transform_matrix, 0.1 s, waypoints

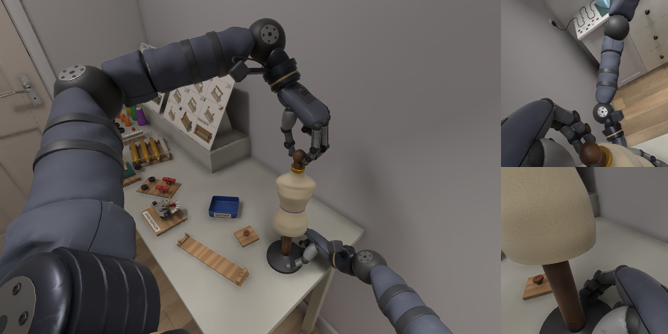R 483 280 823, -50 57 -66, 69 72 10, 66, tips 22 5 124, 24 87 125, 9 87 124, -10 41 64, -21 39 58. L 478 284 1158, 1 0 -100, -14 99 0, 18, tips 15 -29 124, 24 -64 125, 6 -61 125, -10 -42 56, -22 -42 51. Base. Head 45 37. Camera 110 61 1439, 57 57 -60, 71 -71 0
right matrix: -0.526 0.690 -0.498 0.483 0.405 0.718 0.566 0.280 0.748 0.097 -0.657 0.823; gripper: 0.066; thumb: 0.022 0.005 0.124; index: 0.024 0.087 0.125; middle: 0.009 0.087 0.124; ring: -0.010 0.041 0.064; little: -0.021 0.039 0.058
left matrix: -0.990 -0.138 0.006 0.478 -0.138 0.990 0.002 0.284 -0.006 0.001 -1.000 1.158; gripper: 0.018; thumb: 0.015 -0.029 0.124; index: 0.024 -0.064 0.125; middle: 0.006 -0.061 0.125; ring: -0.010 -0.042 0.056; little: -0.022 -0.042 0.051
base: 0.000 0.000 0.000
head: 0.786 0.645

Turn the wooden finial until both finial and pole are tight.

right matrix: -0.523 0.693 -0.497 0.482 0.420 0.716 0.558 0.279 0.742 0.083 -0.665 0.811; gripper: 0.064; thumb: 0.015 0.008 0.125; middle: 0.006 0.085 0.125; ring: -0.010 0.041 0.063
left matrix: -0.958 0.285 0.006 0.478 0.285 0.958 -0.001 0.285 -0.006 0.000 -1.000 1.158; gripper: 0.003; thumb: 0.018 -0.060 0.111; index: 0.021 -0.047 0.119; middle: 0.005 -0.047 0.118; ring: -0.010 -0.041 0.057; little: -0.021 -0.041 0.052
head: 0.783 0.645
